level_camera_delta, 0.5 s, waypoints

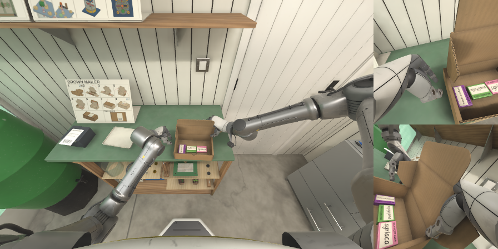R 111 574 476, -38 87 32, -66 -50 56, 57, tips 10 1 134, 16 101 135, 7 47 81, -11 43 71. L -97 621 431, 42 91 1, 10 -4 -99, 9, tips 16 -33 134, 16 -71 135, 7 -47 80, -11 -44 71. Base. Head 0 48. Camera 696, 0 74 67, 100 0 0

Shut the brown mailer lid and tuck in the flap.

R555504490500489501499t500500500i500500500m500500499r500500500 L500500500500500500503t500503500i499499500m500500500r500500501 B500500500
